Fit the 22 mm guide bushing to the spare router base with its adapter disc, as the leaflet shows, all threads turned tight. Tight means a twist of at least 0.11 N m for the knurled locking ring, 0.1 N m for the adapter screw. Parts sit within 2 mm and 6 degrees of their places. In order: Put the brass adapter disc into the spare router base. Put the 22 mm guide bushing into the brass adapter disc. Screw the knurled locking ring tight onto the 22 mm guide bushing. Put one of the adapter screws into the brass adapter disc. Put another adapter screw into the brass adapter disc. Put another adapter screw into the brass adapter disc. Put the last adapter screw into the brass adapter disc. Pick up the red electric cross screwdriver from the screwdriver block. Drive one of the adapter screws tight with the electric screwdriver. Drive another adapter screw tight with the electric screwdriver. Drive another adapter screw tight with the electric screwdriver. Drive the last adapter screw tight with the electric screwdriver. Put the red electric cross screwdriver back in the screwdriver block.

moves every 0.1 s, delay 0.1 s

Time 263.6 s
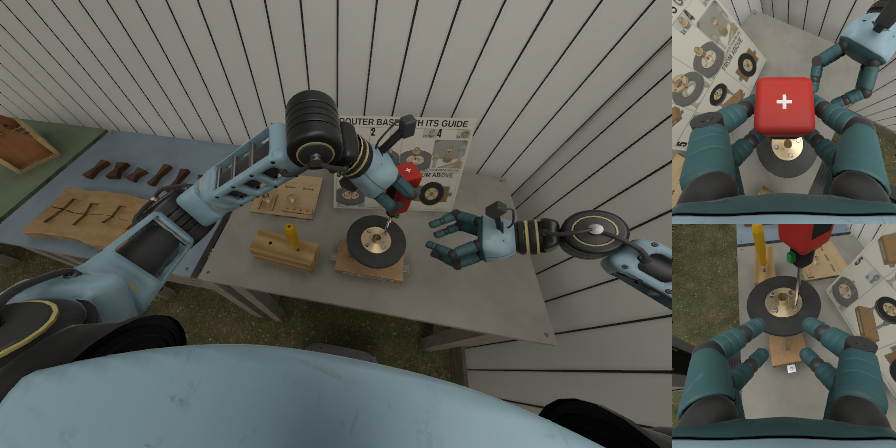C557 R551606309423557529535500593035t518474630i519526631m481525631r481475631e624558224 L528580323568570522530501405035t519525631i519475631m481475630r481526631e427584306 E510557

L481491502500503500500
L475495503500504500500
L475499503500504500500
L478500503500504500500
L485500502
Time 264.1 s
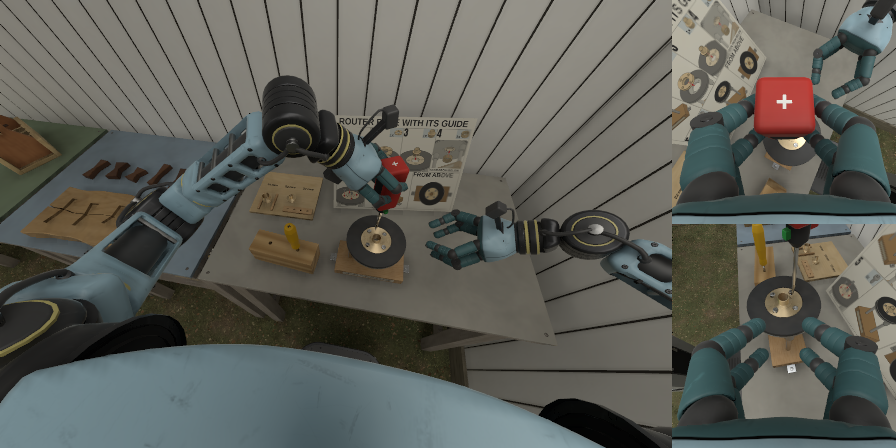C557 R552606309423557529535500594035t518474630i519526631m481525631r481475631e624558224 L520578324569570519526501403035t519525631i519475631m481475630r481526631e420583305 E510557

hold
hold
hold
hold
hold
hold
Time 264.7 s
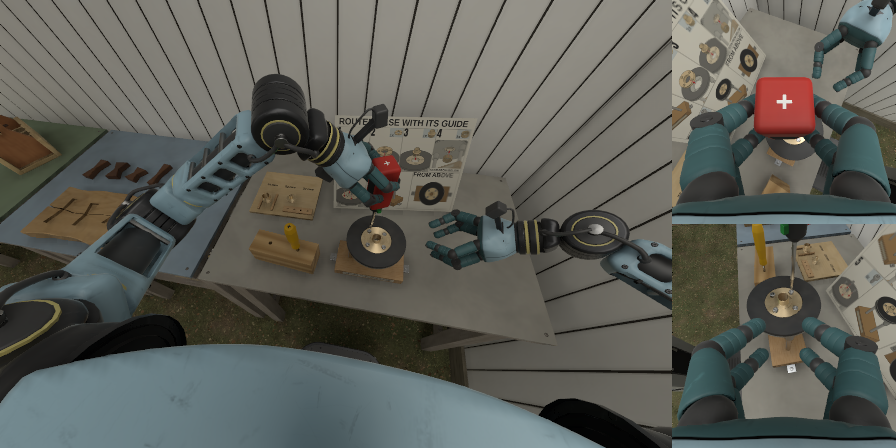C557 R552606309423557529535500593035t518474630i519526631m481525631r481475631e624558224 L518579325569570518525501403035t519525631i519475631m481475630r481526631e418583304 E510557

hold
L498499499
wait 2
L497501499
L497503500
L497506500499499499500
L498507499
L498507499
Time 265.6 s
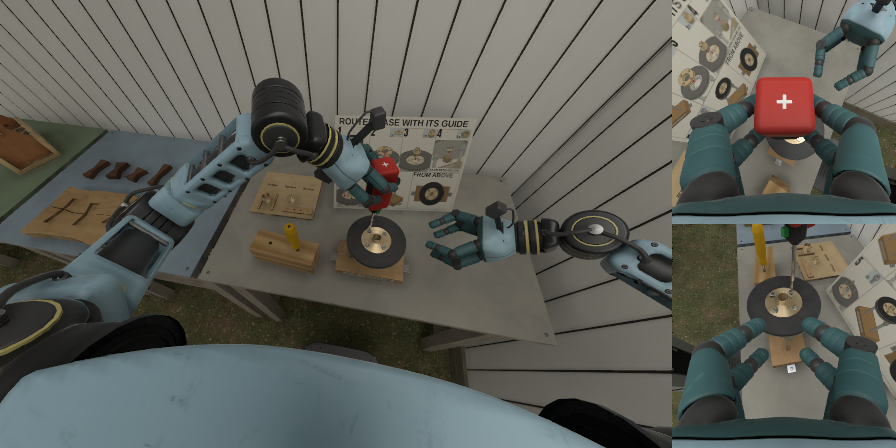C557 R552606309423557529535500593035t518474630i519526631m481525631r481475631e624558224 L518580325569570518525500403035t519525631i519475631m481475630r481526631e417584303 E510557

L498506499500500500500
L498505499
L499505499
hold
hold
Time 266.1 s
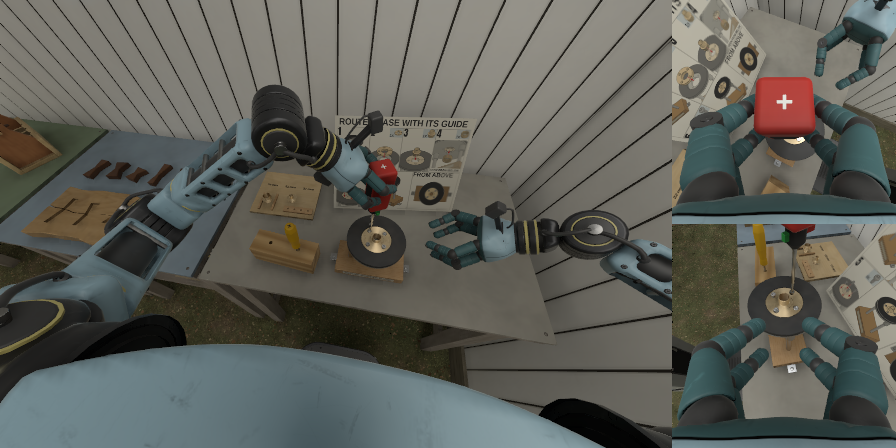C557 R552606309423557529535500593035t518474630i519526631m481525631r481475631e624559225 L518581326569570519525501403035t519525631i519475631m481475630r481526631e416584303 E510557

hold
hold
L499505499
hold
L499505499
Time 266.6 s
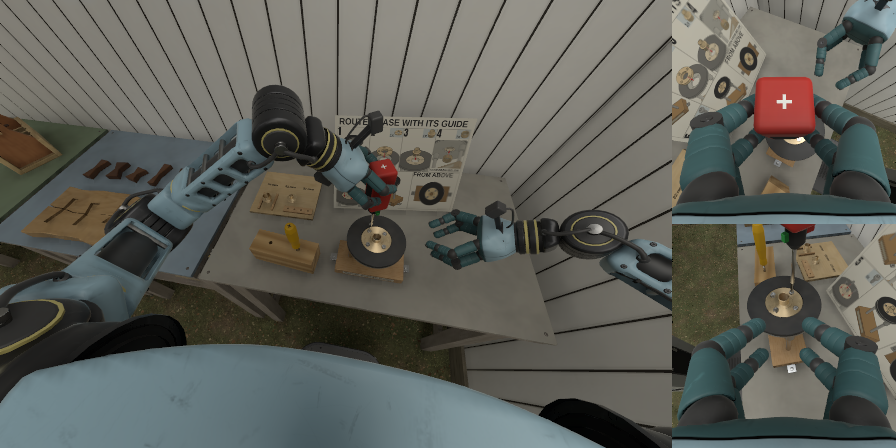C557 R552606309423557529535500593035t518474630i519526631m481525631r481475631e624559225 L518581325569570518525500403035t519525631i519475631m481475630r481526631e416584303 E510557

hold
hold
L500505499
hold
hold
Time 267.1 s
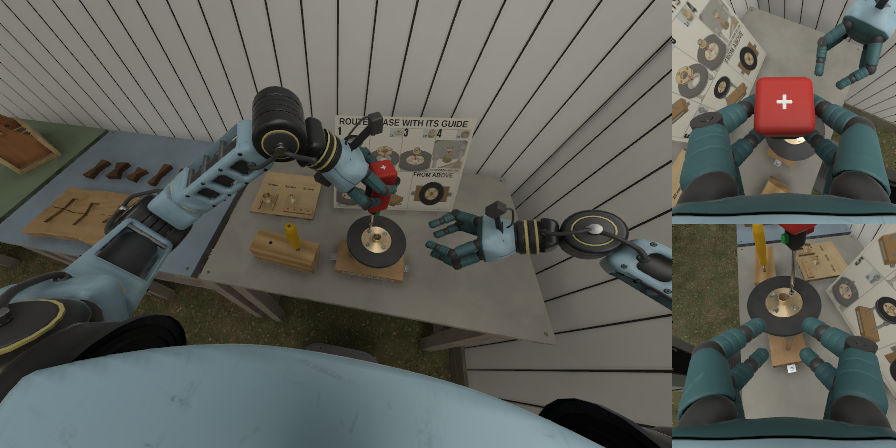C557 R552606309423557529535500593035t518474630i519526631m481525631r481475631e624559225 L518582325569570519525500403035t519525631i519475631m481475630r481526631e416585303 E510557

L499505500
L499505500
hold
hold
hold
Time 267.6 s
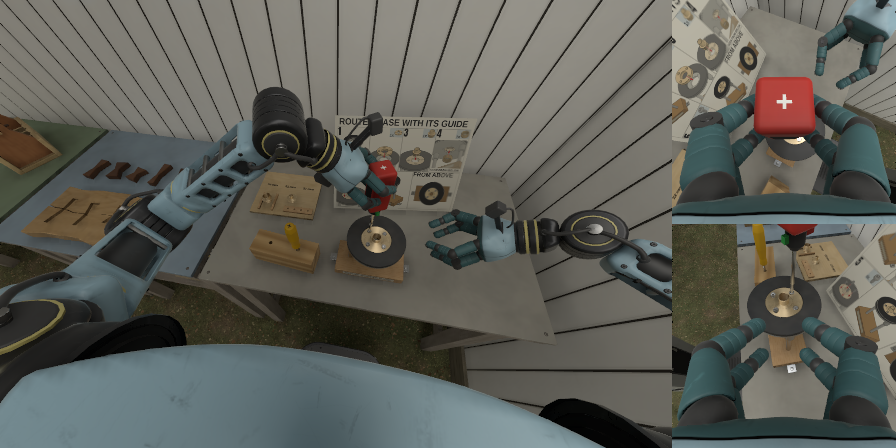C557 R552606309423557529535500593035t518474630i519526631m481525631r481475631e624559225 L518582326569570518525500403035t519525631i519475631m481475630r481526631e416585303 E510557

L499505499
hold
L499505499
hold
hold
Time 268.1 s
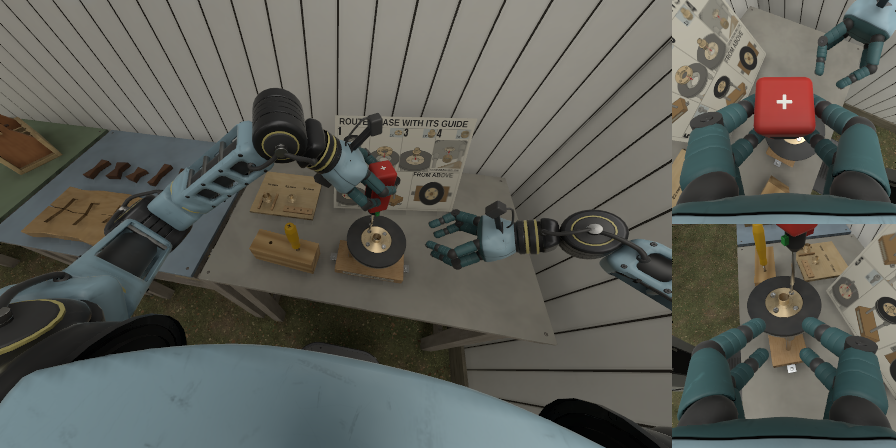C557 R552606309423557529535500593035t518474630i519526631m481525631r481475631e624559225 L518582325569570519525500403035t519525631i519475631m481475630r481526631e416585303 E510557

L500505500i501549466m501548467r501451467
hold
L500505499
L499505499
hold
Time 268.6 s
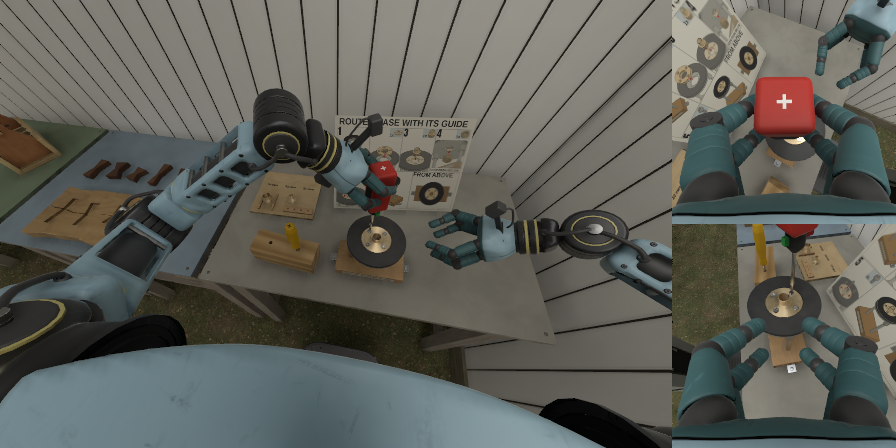C557 R552606309423557529535500593035t518474630i519526631m481525631r481475631e624559225 L518582326569570518525500403035t519525631i519475631m481475630r481526631e416585303 E510557

hold
hold
hold
hold
hold
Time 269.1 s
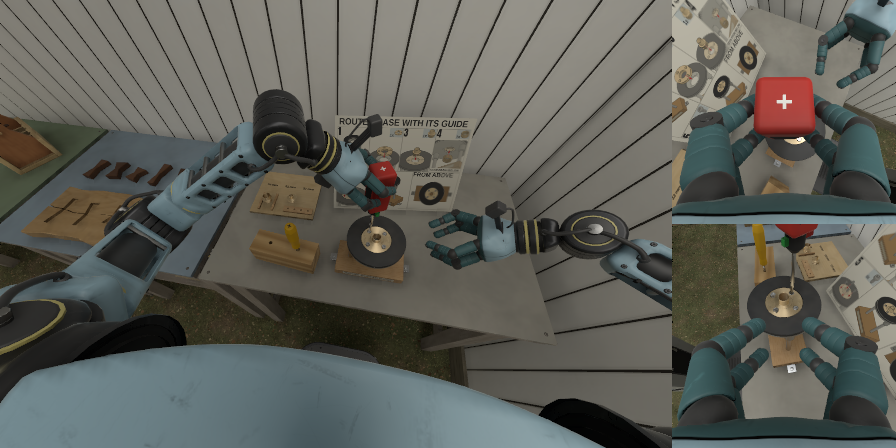C557 R552606309423557529535500593035t518474630i519526631m481525631r481475631e624559225 L518583326569570518526500403035t519525630i519475631m481475630r481526631e416585303 E510557

hold
hold
Lt499467486i501549466m501547468r501450467
hold
hold
hold
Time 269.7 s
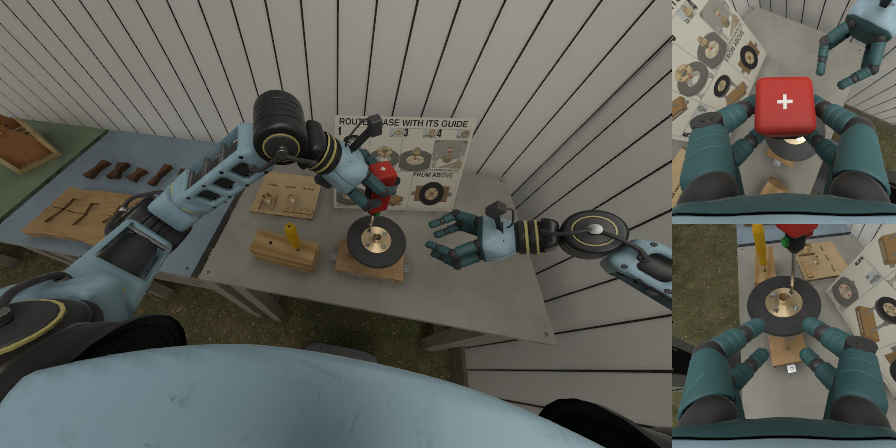C557 R552606309423557529535500593035t518474630i519526631m481525631r481475631e624558225 L518583325569570519527500404035t519526631i519475631m481476630r481526631e416585303 E510557

hold
L499501499i501548467m501547468r501450467
L499499499
L500499499500498501500e504502501
L500498499501495500500
L499497499
L499496498
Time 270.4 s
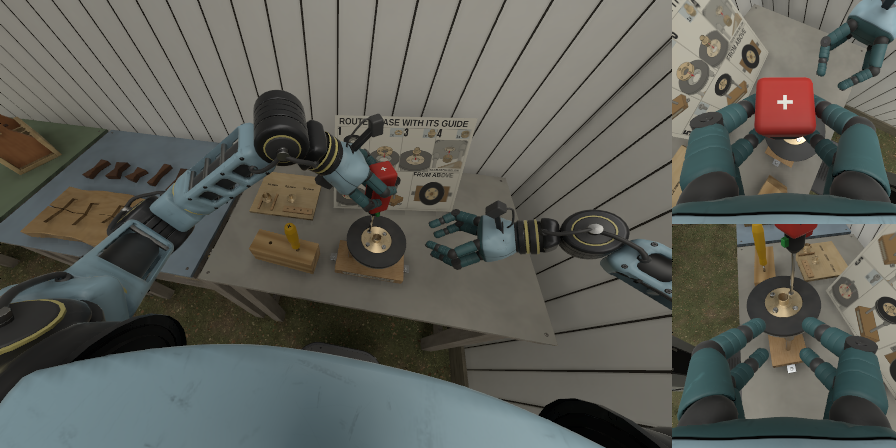C557 R552606309423557529535500593035t518474630i519526631m481525631r481475631e624558224 L518582325568570522530500405035t518526631i519475631m481475630r481526631e417585302 E510557

L498493498500499501500
L498491498
L498489495500501501500
L497488490501503500500
L496491482501504499500
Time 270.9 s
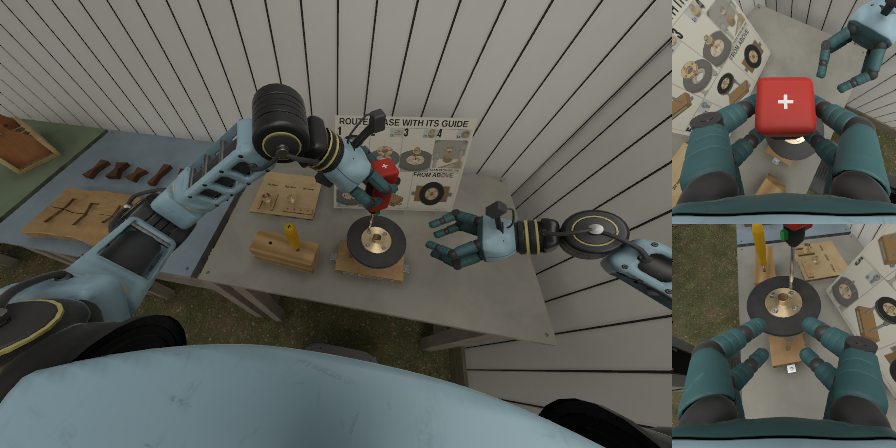C557 R552606309423557529535500593035t518474630i519526631m481525631r481475631e624558224 L518579324568570522530500405035t518526631i519475631m481475630r481526631e418584304 E510557

L495495475500504499500
L494499475500504499500
L495500478500504500500
L496500485
hold
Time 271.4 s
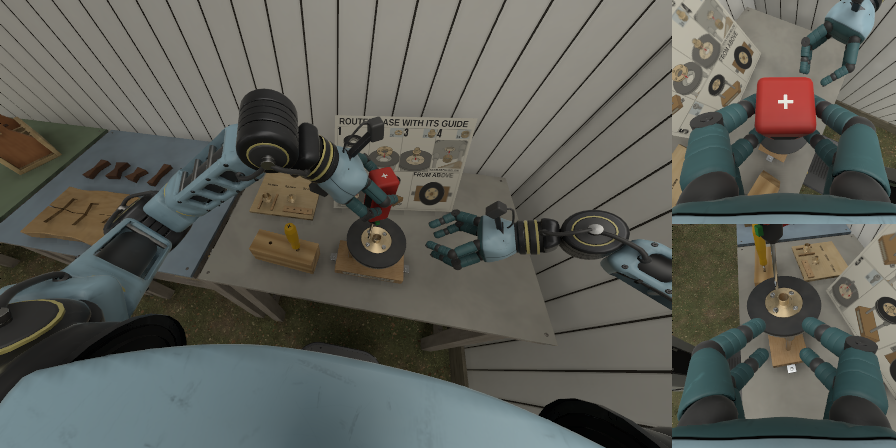C557 R552606309423557529535500594035t518474630i519526631m481525631r481475631e624558224 L516579316569570519525501403035t518526631i519475631m481475630r481526631e416584303 E510557

hold
hold
hold
L499501499499500499500
L499504499498500499500
L499506499
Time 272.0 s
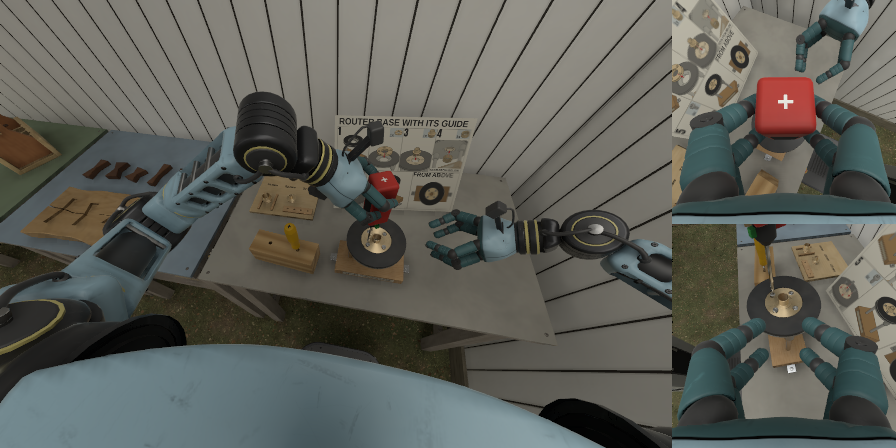C557 R552606309423557529535500593035t518474630i519526631m481525631r481475631e624558224 L516579315569570517525500403035t518526631i519475631m481475630r481526631e416585302 E510557

L499507499
L499507499
L499506499
L498505498
L499505499
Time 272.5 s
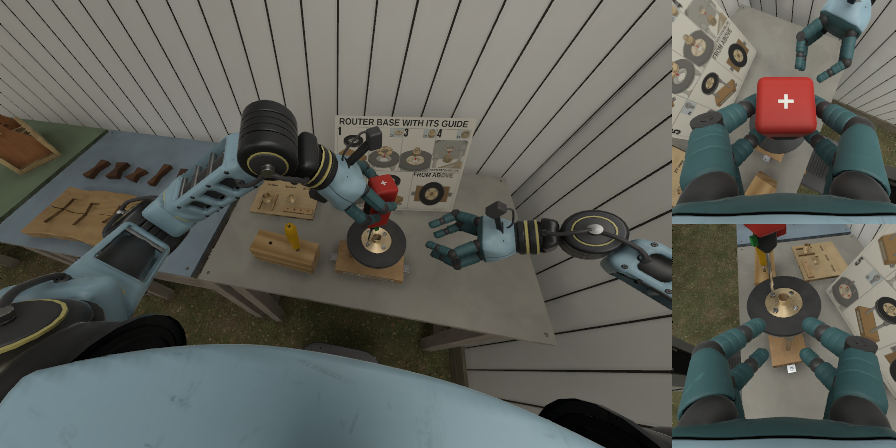C557 R552606309423557529535500593035t518474630i519526631m481525631r481475631e624558224 L516581316570569517525499403035t518526631i519475631m481475630r481526631e415586302 E510557

hold
L500505500
hold
L500506500
hold
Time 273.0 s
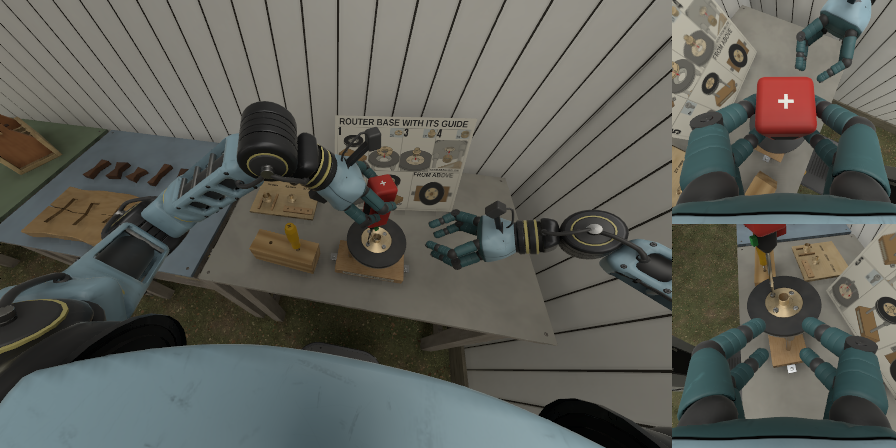C557 R552606309423557529535500593035t518474630i519526631m481525631r481475631e624559225 L516581316570569517525499403035t518526631i519475631m481475630r481526631e415586301 E510557

hold
hold
Li501548467m501547468r501451466
L500506499
hold
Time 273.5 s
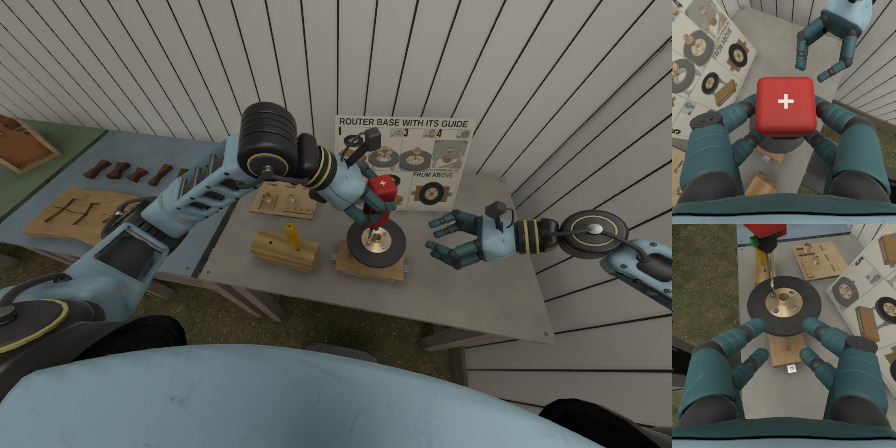C557 R552606309423557529535500593035t518474630i519526631m481525631r481475631e624559225 L516581316570569517525499403035t518526631i519475631m481475630r481526631e415586301 E510557

hold
hold
hold
hold
L500506500
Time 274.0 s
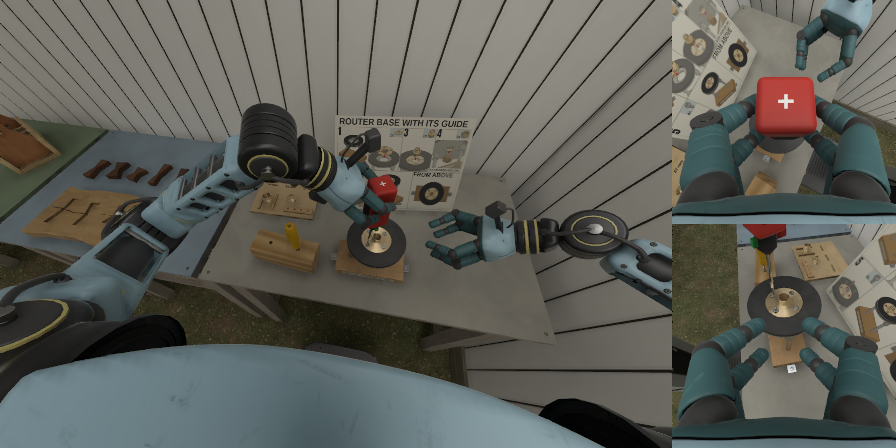C557 R552606309423557529535500593035t518474630i519526631m481525631r481475631e624559225 L516582316570569517525499403035t518526631i519475631m481475630r481526631e414586301 E510557

hold
hold
hold
Lt500465482i500548469m500547470r500451468
hold
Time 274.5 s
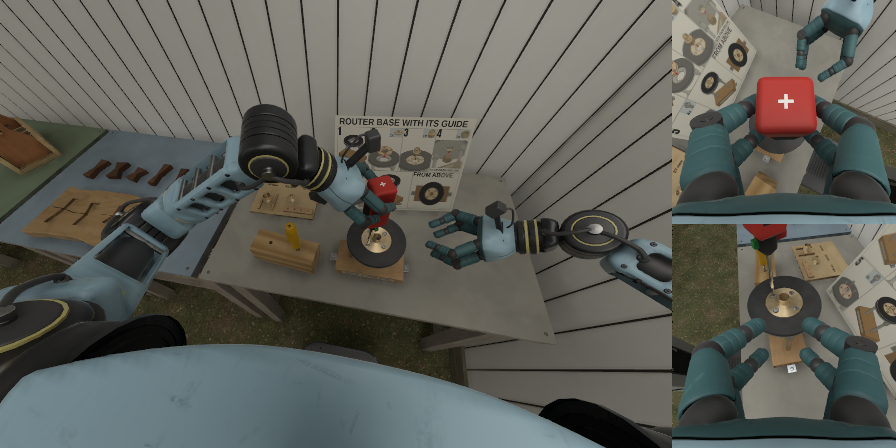C557 R552606309423557529535500593035t518474630i519526631m481525631r481475631e624559225 L516582316570569517525499403035t519526631i519475631m481475630r481526631e414586301 E510557

L500505499
L500506499
L500506499499500500500
hold
hold
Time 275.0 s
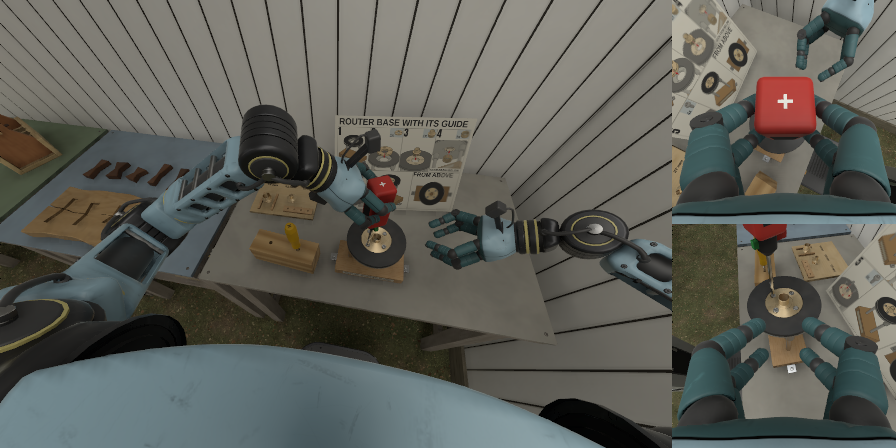C557 R552606309423557529535500593035t518474630i519526631m481525631r481475631e624559225 L516582316570569518525499403035t519526630i519475631m481475630r481526631e414586301 E510557

hold
hold
hold
hold
hold
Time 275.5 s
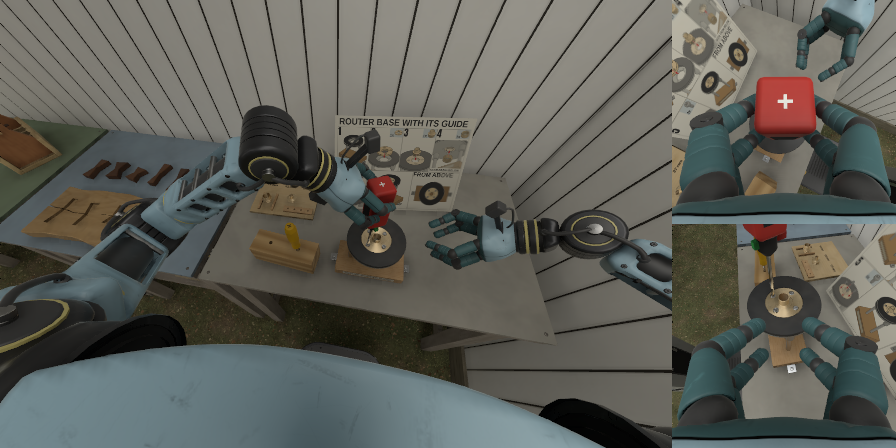C557 R552606309423557529535500593035t518474630i519526631m481525631r481475631e624559225 L516582316570569517525499403035t519526630i519475631m481475630r481526631e414586301 E510557

hold
hold
hold
hold
hold
